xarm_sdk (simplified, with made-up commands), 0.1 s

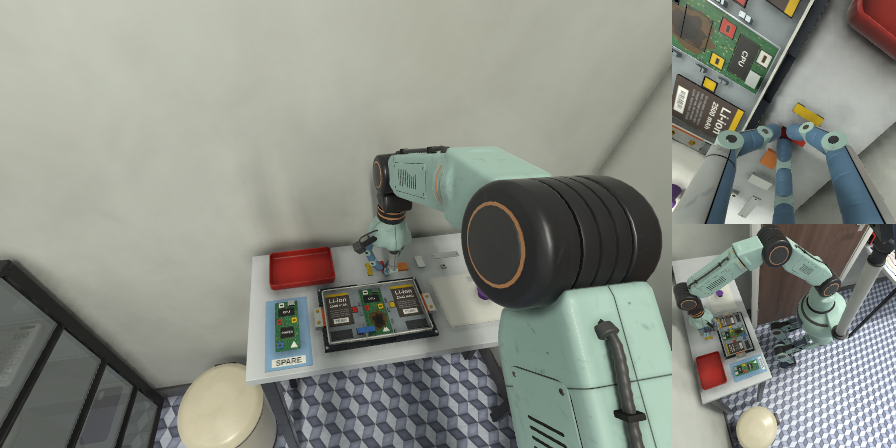R 540 138 816, -9 -2 -100, 96 25 -9, 9, tips 0 -13 146, 10 6 146, -10 6 146. Base. Camera 69 217 1390, 73 6 -68, 8 -100 0
arm.set_servo_cartesian([540.1, 137.9, 816.3, -174.8, 0.0, 104.3])
arm.set_gripper_position(52)
arm.move_thumb(0.0, -12.9, 146.1)
arm.move_index(10.5, 6.1, 145.9)
arm.move_middle(-10.4, 5.9, 145.8)
base.move(0.0, 0.0, 0.0)

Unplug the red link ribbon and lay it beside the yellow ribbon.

arm.set_gripper_position(83)
arm.move_thumb(0.0, -14.0, 145.9)
arm.move_index(13.6, 7.9, 146.5)
arm.move_middle(-12.4, 7.0, 146.6)
base.move(-0.1, -0.2, 0.0)
